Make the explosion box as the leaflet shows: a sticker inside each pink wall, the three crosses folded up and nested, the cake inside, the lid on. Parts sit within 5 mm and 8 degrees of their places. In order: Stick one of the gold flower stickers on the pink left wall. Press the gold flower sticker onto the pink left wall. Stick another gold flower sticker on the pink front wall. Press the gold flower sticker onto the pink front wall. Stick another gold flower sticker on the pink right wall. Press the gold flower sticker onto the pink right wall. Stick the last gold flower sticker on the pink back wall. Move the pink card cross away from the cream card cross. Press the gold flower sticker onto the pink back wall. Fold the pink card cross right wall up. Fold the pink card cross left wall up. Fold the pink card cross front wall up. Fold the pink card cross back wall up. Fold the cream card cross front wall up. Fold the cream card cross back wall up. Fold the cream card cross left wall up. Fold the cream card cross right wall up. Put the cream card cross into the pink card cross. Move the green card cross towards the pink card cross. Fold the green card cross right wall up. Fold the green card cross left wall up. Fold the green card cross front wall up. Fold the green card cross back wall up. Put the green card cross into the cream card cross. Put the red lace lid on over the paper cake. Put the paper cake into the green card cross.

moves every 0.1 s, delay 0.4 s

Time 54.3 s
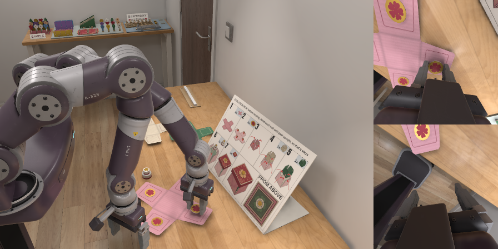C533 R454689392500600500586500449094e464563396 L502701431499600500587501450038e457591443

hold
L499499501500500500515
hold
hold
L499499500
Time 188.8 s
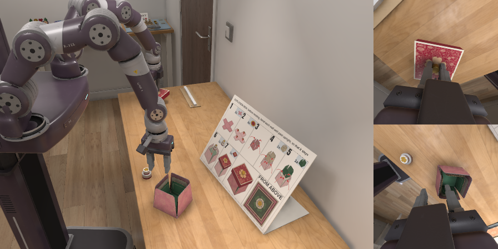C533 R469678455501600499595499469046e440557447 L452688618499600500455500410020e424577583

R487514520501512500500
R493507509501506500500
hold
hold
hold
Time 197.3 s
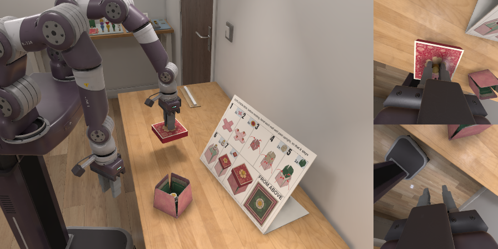C533 R436676425500600500585500447033e425549427 L477674511499600501550501414020e437560520

L515499434499483499500
L514500436499483499500
L511500447498486500500
L508500463498490500500
L504499480499495499500
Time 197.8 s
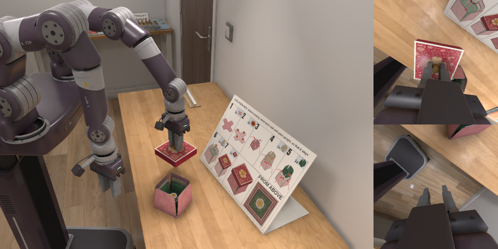C533 R436676425500600499585500447033e425549427 L485674477499600501574501433020e440568501

L501499493
hold
hold
hold
hold
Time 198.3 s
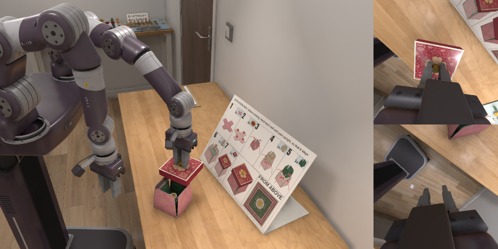C533 R436676425500600500585500447033e425549427 L490674456500600500585501447020e442579489

hold
R499499502
L499499503
hold
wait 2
R498499501 L493499492
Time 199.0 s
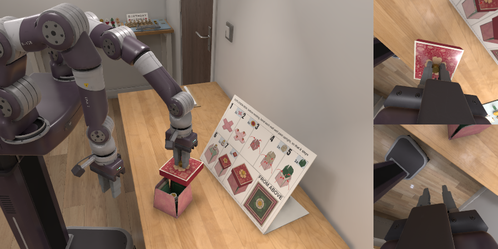C533 R436676425500600500585500447033e425549427 L490674456500600500585500447020e441579489

L487499482
L481500473
L479503470e493501482
L485510479499499500500
R500499501 L493516492
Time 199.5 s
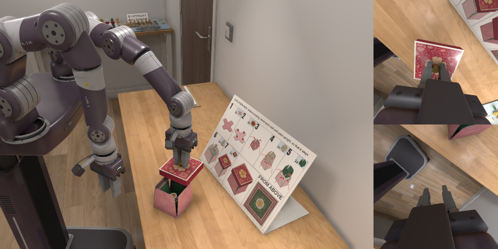C533 R436676425500600500585500447033e425549427 L489674456500600500585500447020e441579488

L498518500499500500500
L500515501
L499511501
L499507501
hold
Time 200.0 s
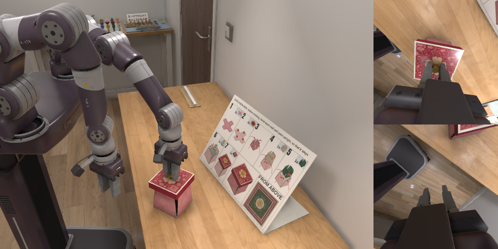C533 R436676425500600500585500447033e425549427 L482678445499600500585501448020e438582481

hold
hold
L499501501500500500516
hold
hold
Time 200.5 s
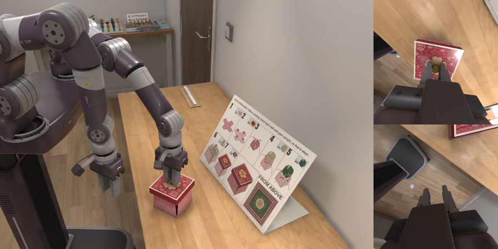C533 R436676425500600500585500447033e425549427 L482683445500600500585500448020e439586481

hold
L499497502
L499489502
L500480502
L503467506
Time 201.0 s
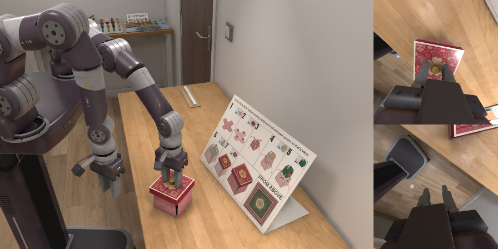C533 R436676425500600500585500447033e425549427 L482684445500600500585500448036e439586481

L507459513
L514461525
L520470534
L518480532
L513487523
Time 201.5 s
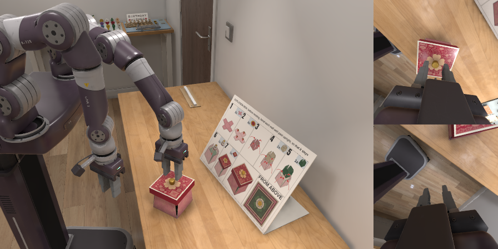C533 R436676425500600500585500447033e425549427 L483674446500600500585500448036e438580482

L506492512
L501496505
hold
hold
hold
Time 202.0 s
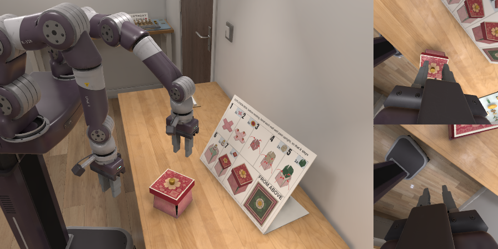C533 R436676425500600500585500447033e425549427 L491662459500600499585500448036e441569491

hold
hold
hold
hold
hold
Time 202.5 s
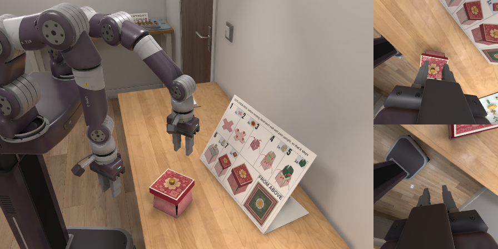C533 R436676425500600500585500447033e425549427 L491662460500600500585500448036e441569491

hold
hold
hold
hold
hold
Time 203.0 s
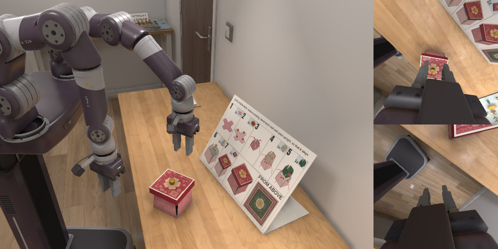C533 R436676425500600500585500447033e425549427 L491662460500600500585500448036e441569491

done
